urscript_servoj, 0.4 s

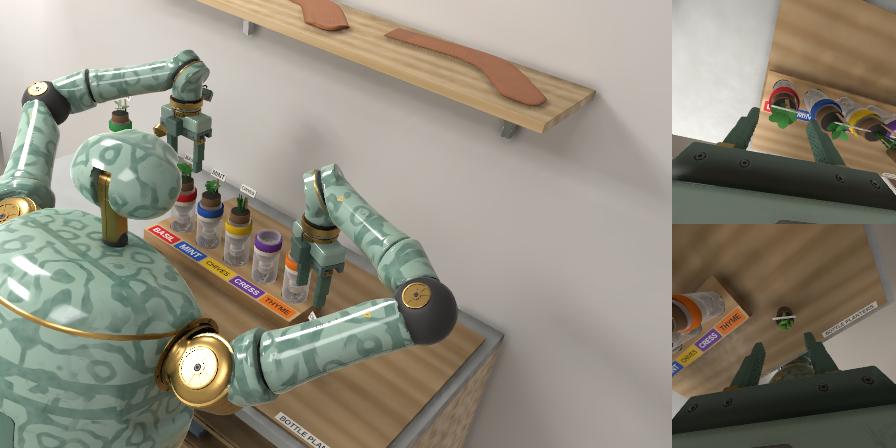R joints 147 48 -103 121 -93 113 57, 400 -192 194, 0 0 -100, -39 -92 0, 55. L joints 137 48 -99 91 -116 132 -2, 526 279 219, 1 0 -100, 4 -100 0, 66. Torso joints 206. Base. Camera -401 -712 929, 73 45 -52, 59 -79 15
servoj([2.5701, 0.8394, -1.8001, 2.1194, -1.6232, 1.9715, 0.9909]) # right
rq_move(127) # right
servoj([2.3884, 0.8302, -1.7267, 1.5819, -2.0262, 2.2984, -0.0267]) # left
rq_move(102) # left
set_torso([0.206])
set_base([0.000, 0.000, 0.0000])

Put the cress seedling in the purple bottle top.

servoj([2.4774, 0.8651, -1.8135, 2.2065, -1.6745, 1.8761, 1.2177]) # right
servoj([2.4922, 0.7726, -1.7750, 1.4794, -2.0283, 2.3952, -0.1375]) # left
rq_move(93) # left
set_base([0.000, 0.000, -0.0006])
